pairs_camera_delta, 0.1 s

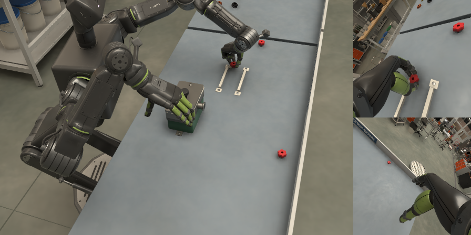R -20 -8 1038, 6 69 72, 98 7 -16, 96, tips 15 -12 123, 21 106 124, 4 106 125, -13 107 122, -28 104 102. L 251 -239 1684, 7 68 73, 46 62 -63, 21, tips 16 -29 124, 25 -64 125, 6 -67 125, -10 -40 61, -21 -39 55. Base. Camera 1092, -7 -69 -72

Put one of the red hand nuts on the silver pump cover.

R: position x=+0 y=+0 z=+0 rotation rx=-0.1 ry=+0.0 rz=-0.1 | L: position x=-10 y=-12 z=-24 rotation rx=+0.3 ry=+2.0 rz=+2.2 grip=-15 thumb thumb_x=+3 thumb_y=-31 thumb_z=-13 index index_x=-3 index_y=+14 index_z=-5 middle middle_x=+0 middle_y=+17 middle_z=-7 ring ring_x=+0 ring_y=+0 ring_z=-3 little little_x=+0 little_y=+0 little_z=-1 | base forward=+0 left=+0 turn_left=+0.0
